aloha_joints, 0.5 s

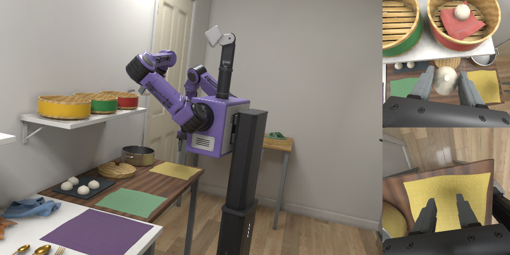R joints 130 -4 -27 113 -138 35 9, 418 -394 908, 0 0 -100, -99 -17 0, 40. L joints 134 33 87 112 -47 -105 -74, 449 48 1287, 55 -5 -83, -10 -100 -1, 47. Torso joints 813. Base. Camera -567 1549 1457, 43 -88 -18, -88 -45 11
[2.347, 0.582, 1.514, 1.960, -0.824, -1.824, -1.283, 0.50, 2.265, -0.071, -0.478, 1.977, -2.416, 0.618, 0.162, 0.42, 0.813, 0.000, 0.000, 0.000]

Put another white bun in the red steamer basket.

[2.156, 0.384, 1.547, 1.513, -0.991, -1.762, -1.604, 0.49, 2.265, -0.070, -0.478, 1.977, -2.417, 0.618, 0.161, 0.42, 0.813, 0.000, 0.000, 0.000]
